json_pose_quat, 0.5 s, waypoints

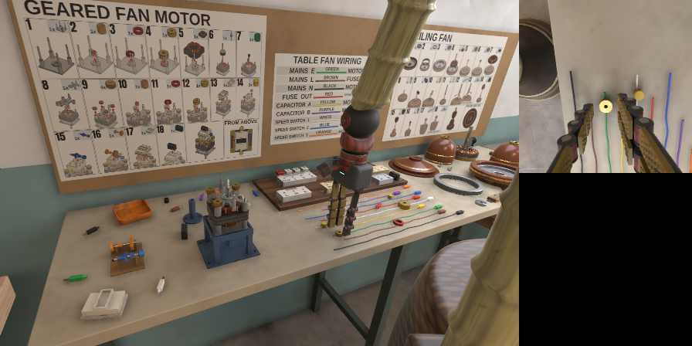R 463 141 39, 0 0 -100, 91 41 0, 34. Camera -174 368 459, 91 -1 -41, 1 -100 4
{"arm": {"position": [0.463, 0.141, 0.039], "rotation": [0.001, -0.542, -0.840, 0.000], "gripper": 0.034}}

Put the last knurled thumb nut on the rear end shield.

{"arm": {"position": [0.464, 0.143, 0.027]}}
